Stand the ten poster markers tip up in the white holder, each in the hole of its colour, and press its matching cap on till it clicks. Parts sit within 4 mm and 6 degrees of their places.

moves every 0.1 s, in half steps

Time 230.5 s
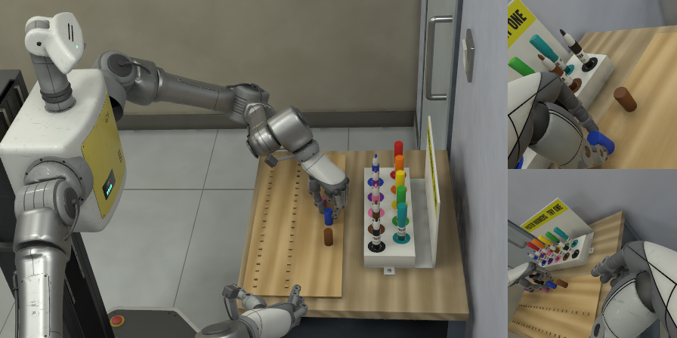C539 R480774495482532593594534506104t509490633i525612635m506613635r489613631e381772442 L516806583500600500419500559007t516466635i516433636m507453578r490457569e468788677

L499446501
L502418504
L507406510
L526406525
L544416541
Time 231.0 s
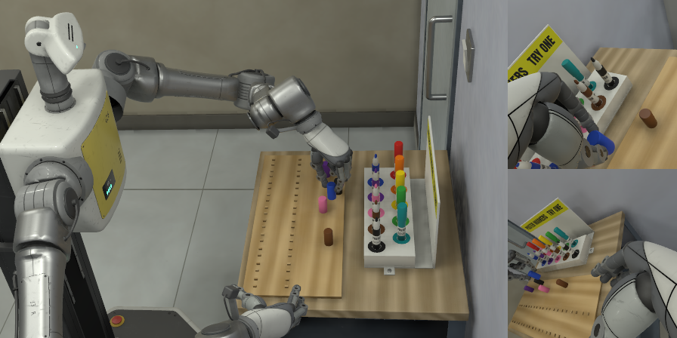C539 R480774495482532593594534506104t509490633i525612635m506613635r489613631e381772442 L519786586500600500419500559007t516466635i516433636m507453578r490457569e473777676

L558426552e515440522
L563430556499500499500
L566438558
L569450561
L574472564
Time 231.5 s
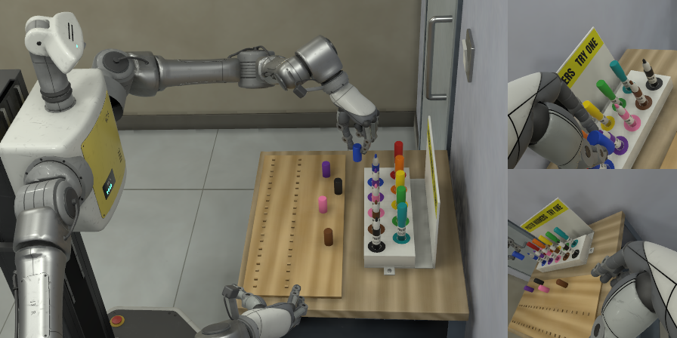C539 R480774495482532593594534506104t509490633i525612635m506613635r489613631e381772442 L537770600500600499419500559007t516466635i516433636m507453578r490457569e476764682

L573492562
L553516546500500497500
L528528529
L509526514
hold
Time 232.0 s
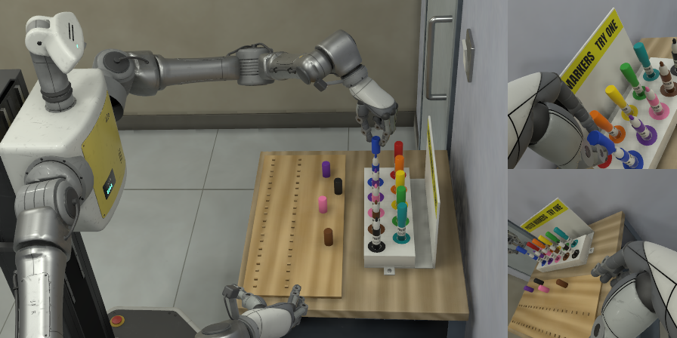C539 R480774495482532593594534506104t509490633i525612635m506613635r489613631e381772442 L547774608501600499419501559007t516466635i516433636m507453578r490457569e475763685

hold
hold
L497510500499500499500t500498499i500502499r500500499
L497520500t500499500i500501500r500500499
L497534503497500500500t500501500i500499500r500500501
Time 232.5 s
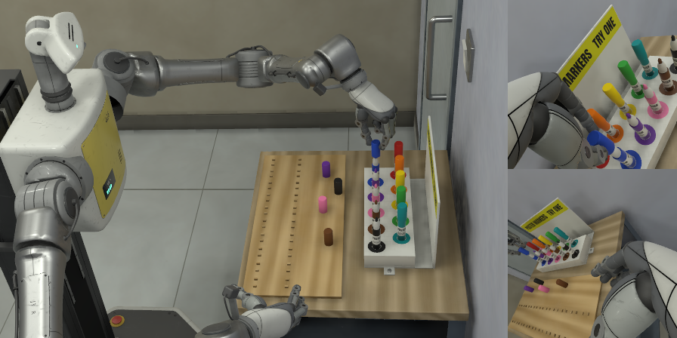C539 R480774495482532593594534506104t509490633i525612635m506613635r489613631e381772442 L547777608502600499419502559008t516467635i516433636m507453578r490457568e474765685

L497538503r500500501
L497534503t500501500i500499500
L499518501t500501500i500498500
L499506501t499503500i499496500
L497498503t499506500i499494500m500500501
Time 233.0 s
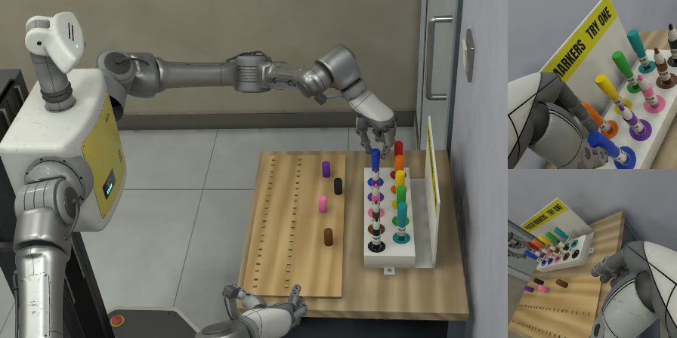C539 R480774495482532593594534506104t509490633i525612635m506613635r489613631e381772442 L547783608501600498419502559012t515470635i516429636m507453578r490457569e473769686

L497472503i500494500m500500502r500500501
L492448506
L467444524500508500500t500501499r500500501
L437460545500516500500m500500501r500500501
L419496558501520501500
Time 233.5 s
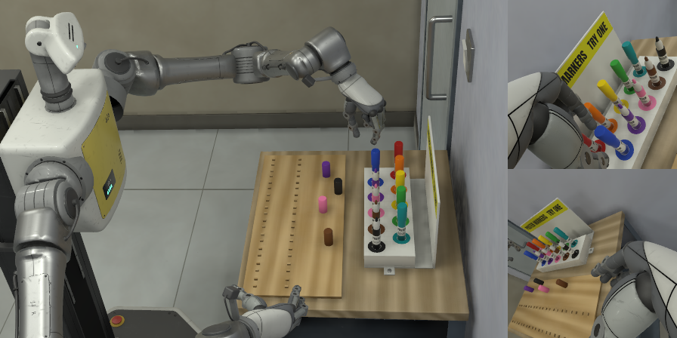C539 R480774495482532593594534506104t509490633i525612635m506613635r489613631e381772442 L539774614502600498424503565019t515474634i517425636m507453580r490457571e471765691

L413530561501518501500
L416558558503518503500
L424570552502516504500
L436578542500516503500
L450582533500514503500
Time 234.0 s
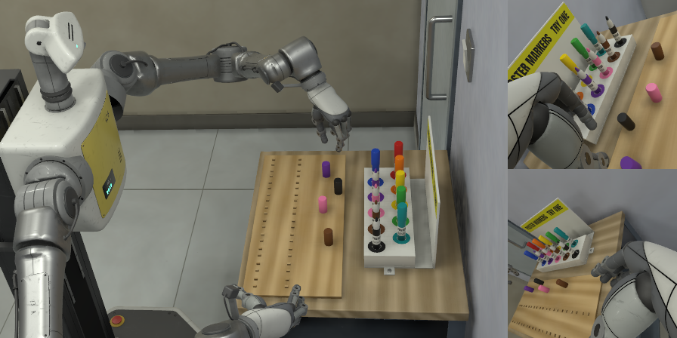C539 R480774495482532593594534506104t509490633i525612635m506613635r489613631e381772442 L520790626501600499434501575019t515474634i517424636m507453580r490457571e456775709

L470574521501512501500
L486560512501508501500
L494534503
hold
L497500500
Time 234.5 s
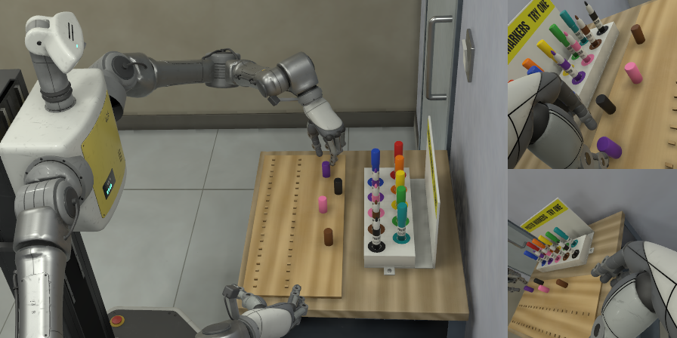C539 R480774495482532593594534506104t509490633i525612635m506613635r489613631e381772442 L517800628501600500437500578019t515474634i517424636m507453580r490457571e450781712

hold
L497502503t500499500i500504499
L499514504t501496500i500507499
L499528504499502501500i500506500
L499530501t501496500i500504500
L499524501t500497500i500504500
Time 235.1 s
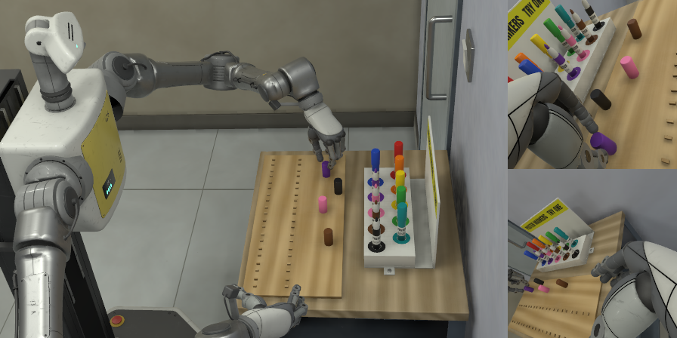C539 R480774495482532593594534506104t509490633i525612635m506613635r489613631e381772442 L517805628500600500438500579012t515470634i517431636m507453580r490457571e449783712

Lt500497500i500505500
Lt500497500i500505500
Lt500499500i500501500
L499500501i500502499m500500499r500500499
Lm500500498r500500498
